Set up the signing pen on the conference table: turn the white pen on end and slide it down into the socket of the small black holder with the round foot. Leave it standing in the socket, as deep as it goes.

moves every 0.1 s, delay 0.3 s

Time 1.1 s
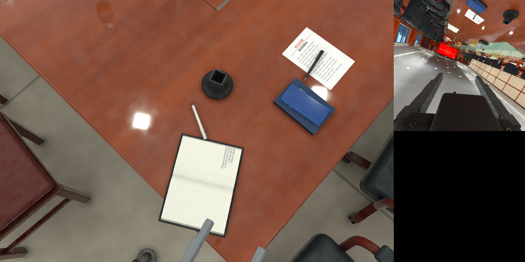C573 R514640247551509586417532545080e412586188

hold
R499509506498499501500
R498523516495496502500
R497538528492494504500
R497547534489492504500
R496552538488492505500
R496553538488492505500
R495553538488492505500
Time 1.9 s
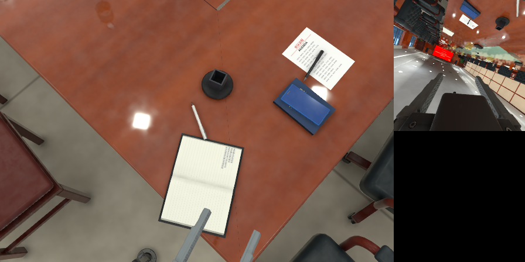C573 R514650254545517587414532538080e417586189

R495552538488491505500
R496552538488491505500
R496552538488491505500
R496553538487492505500
R496552537487492505500
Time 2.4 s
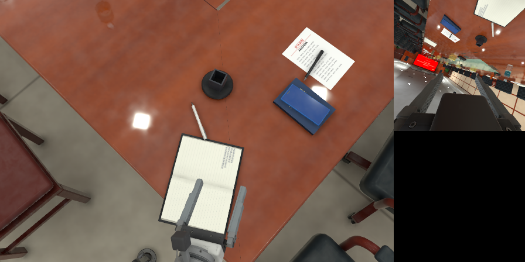C573 R511676273530538587407531518080e435590195

R496552537488492505500
R495552537488491505490
R495552536488492505500
R495552536488492505500
R496552535488492505500
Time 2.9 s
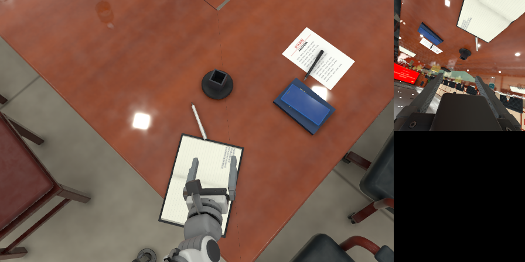C573 R509702291513558581403525499079e453600207

R496552535488492505500
R495552535488492505500
R495552534488492504500
R495551531488492504500
R495549528489492504500
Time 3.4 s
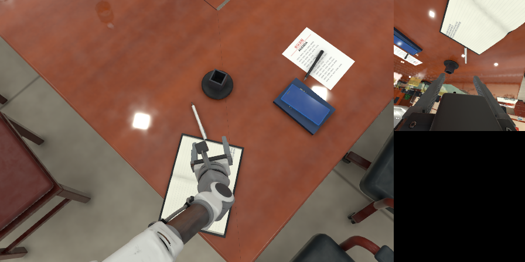C573 R507728309497573568403514480070e465616225

R495542523491493504500
R496534517493495503500
R497521509
R498510504498499500500
hold
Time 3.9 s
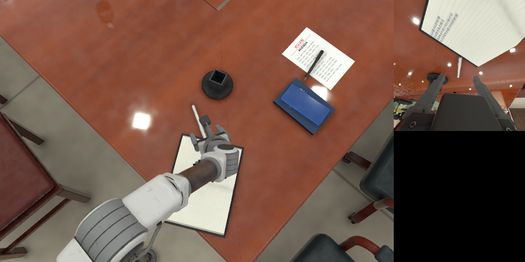C573 R505751323483584552406502466070e466640247

hold
R500502501500500500460
R500510504500501500460
R500520508500501500461
R499524509
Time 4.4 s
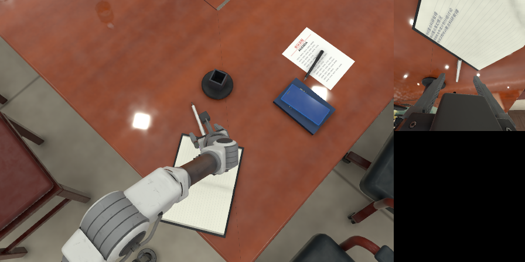C573 R504755324481585549407500464070e466646250

R498521508
R498515506501501500500
R498512504
R500509503
R499507503
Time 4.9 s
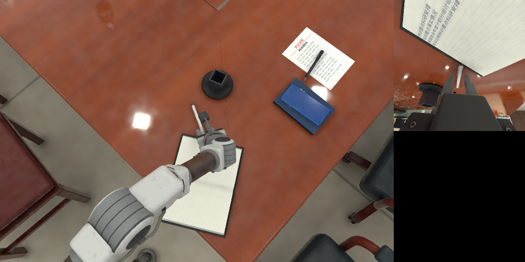C573 R503764328482585549406500465024e467653253

hold
hold
R500500500
R500500500500500500476
hold
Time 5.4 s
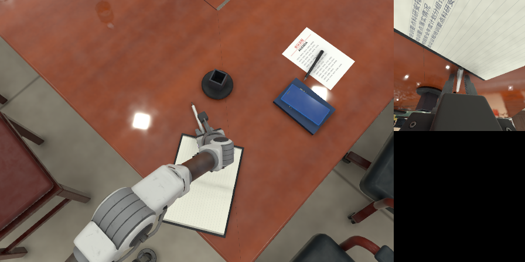C573 R503767329482585550406500466024e467657253

hold
hold
hold
hold
hold
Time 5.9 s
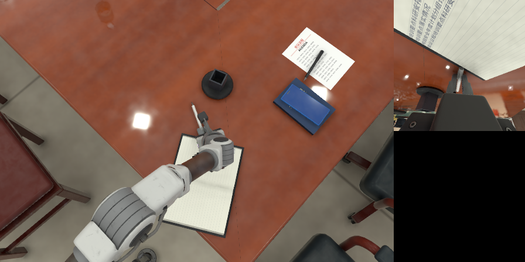C573 R503767329482585550406500466012e467657253

hold
R500491500
R499480500
R499467502499498498500
R499463504498496496500
R502467505497493491500
R502476504496489487500
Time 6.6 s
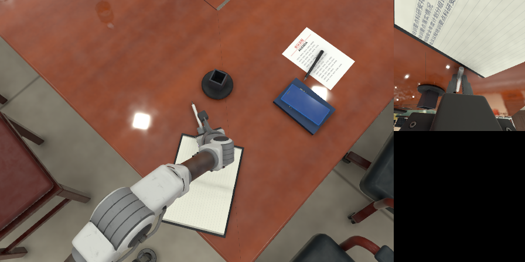C573 R503764329482585550406500466011e467654253

R503481504495487485500
R503482506494487484500
R504483506494487484500
R504484507495486483500
R504484507495486483500
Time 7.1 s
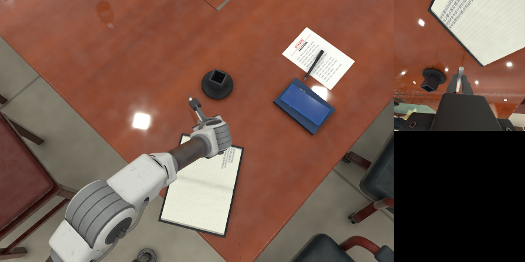C573 R503750331490589544413513453011e459644255

R504484507495487484500
R504484508495487484500
R505484509495487484500
R504484511495487484500
R505485511495487484500
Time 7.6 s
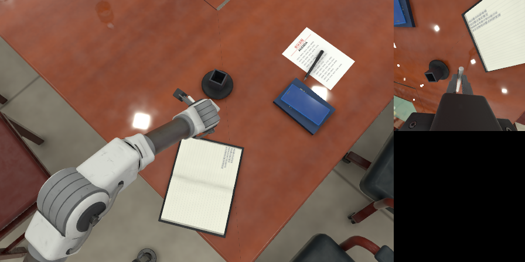C573 R505742334506594535432529433011e449639260

R505485511495487484500
R505485511495487483500
R505485512495487483500
R505486513494487484500
R505486513494487484500
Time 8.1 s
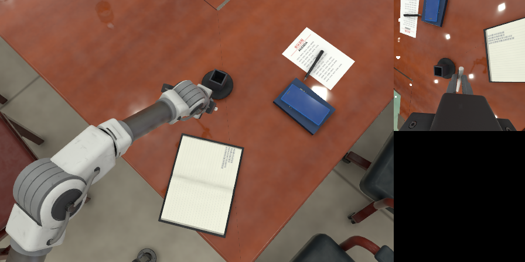C573 R508734339524592531458538418011e440638263

R505487514495487484500
R505486514496487484500
R505487515495487484500
R505488516495487484500
R505489517495487484500
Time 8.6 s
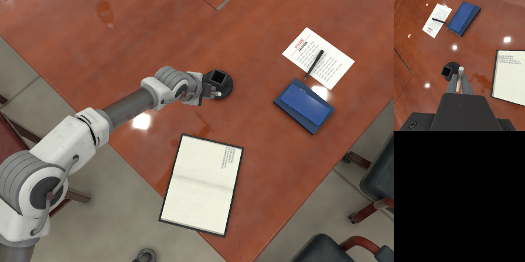C573 R510727345542586530488538408011e432639267

R505490517495486483500
R505490518495486483500
R505492518495487484500
R505494519495487484500
R504497520495487484500
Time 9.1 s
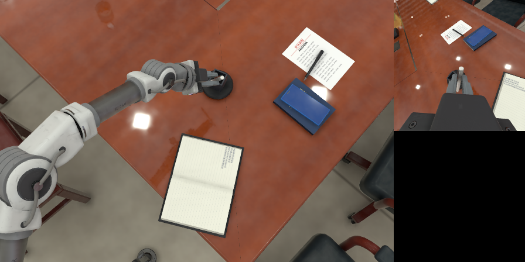C573 R513721353557575534519529406011e426642270

R504501519495487484500
R503506517496488485500
R502508515496488486500
R503512512497491490500
R503513510498495494500
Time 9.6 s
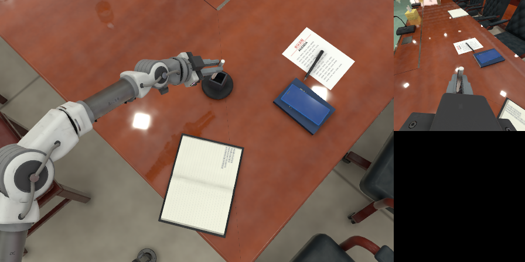C573 R515719362567562542545512412011e422650273

R501510506500498497500
hold
hold
hold
hold
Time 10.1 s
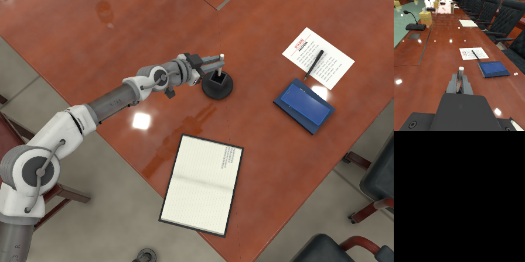C573 R516724368570553548557500418011e421660276

R501506503499500501500
R501513505
R501523504
R500527501
R500530499
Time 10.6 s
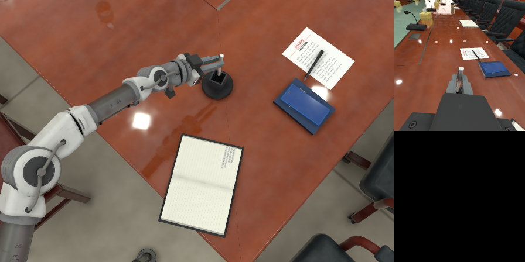C573 R516725369569553549557500418011e421660276

R500530500
R500525500
R501519500
R500513500
R500509500
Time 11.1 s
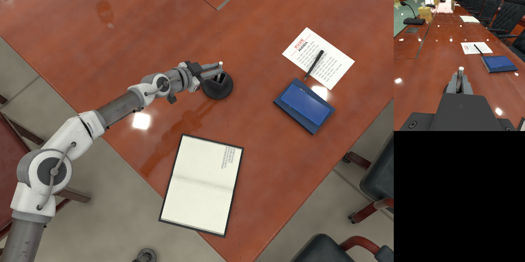C573 R516739370569554548557500418011e422671277

hold
hold
R500502500499500500514
hold
hold
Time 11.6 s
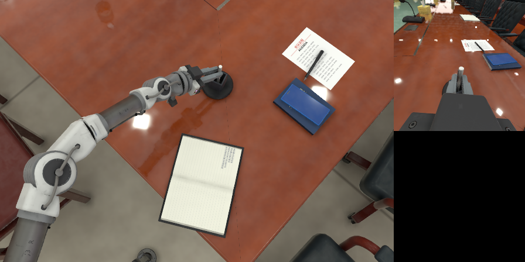C573 R516743370569553549557500418011e423676277

hold
R499498499500500501523
R495493496
R491485493500500500525
R484476490
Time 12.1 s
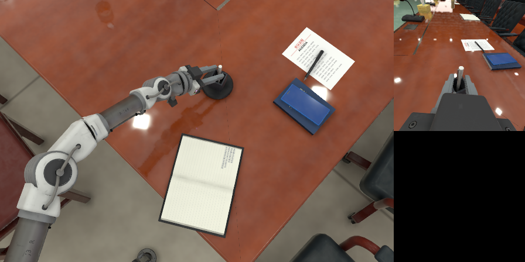C573 R516744370569554548557499418032e423676277

R481470487500500500518
R478467485
R479469486
R483475488
R488482492
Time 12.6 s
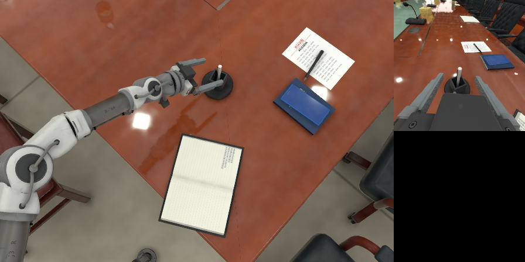C573 R510733365569554549558500418080e415665277

R494490495
hold
hold
hold
hold
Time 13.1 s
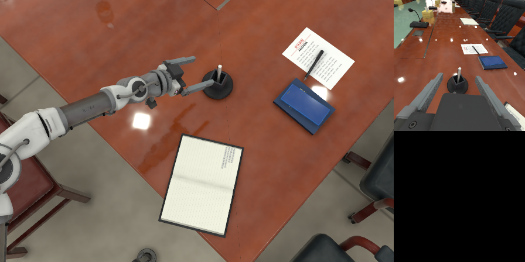C573 R503724361569554549558500418080e406652275

hold
hold
hold
hold
hold
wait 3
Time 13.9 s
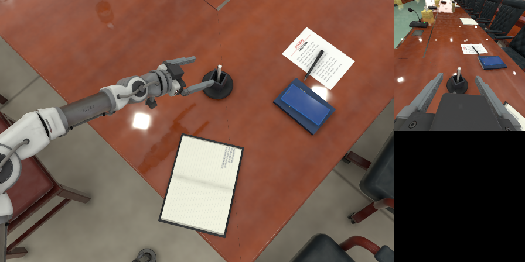C573 R503724361569554548557500418080e406652275

hold
hold
hold
hold
hold
hold
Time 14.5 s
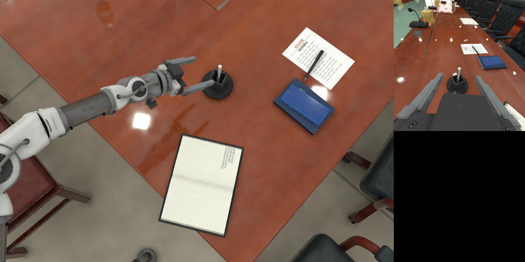C573 R503724361569554548557500418080e406652275

done
